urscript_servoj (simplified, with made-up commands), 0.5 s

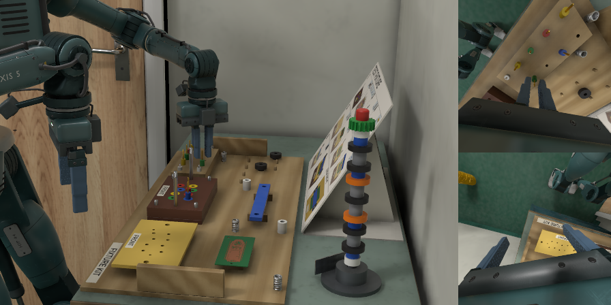R joints 32 71 -41 136 74 -96 27, 301 -278 177, -1 0 -100, -50 87 1, 110. L joints 43 56 -64 107 63 -84 -14, 404 275 64, 0 0 -100, 87 50 0, 16. Torso joints 450. Base. Camera 669 -1205 557, -13 94 -31, 99 14 1
right: servoj([0.5669, 1.2402, -0.7239, 2.3778, 1.2933, -1.6837, 0.4746])
right: rq_move(0)
left: servoj([0.7584, 0.9804, -1.1143, 1.8627, 1.0916, -1.4586, -0.2434])
left: rq_move(217)
set_torso([0.450])
set_base([0.000, 0.000, 0.0000])

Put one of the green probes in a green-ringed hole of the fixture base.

left: servoj([0.7477, 0.9787, -1.1168, 1.8528, 1.0890, -1.4398, -0.2591])
left: rq_move(255)
